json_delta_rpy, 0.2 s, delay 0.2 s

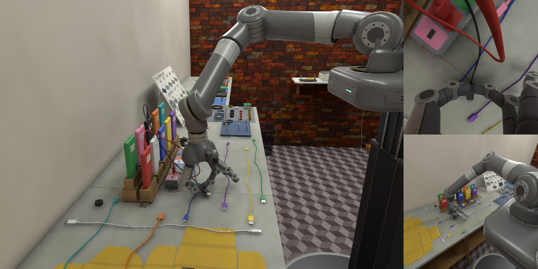R 580 44 816, -6 -4 -100, -85 -53 7, 0, tips 0 -10 157, 30 118 163, 0 10 160, -30 117 163. Base. Camera 583 951 1338, 0 -94 -34, -100 1 -1

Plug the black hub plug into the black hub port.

{"arm": {"position": {"x": -0.1, "y": -0.1, "z": 2.7}, "thumb": {"thumb_x": 0.0, "thumb_y": 1.2, "thumb_z": -0.5}, "index": {"index_x": 0.0, "index_y": -3.4, "index_z": 2.4}, "middle": {"middle_x": 0.0, "middle_y": -2.5, "middle_z": -1.5}, "ring": {"ring_x": 0.0, "ring_y": -3.6, "ring_z": 1.9}}}
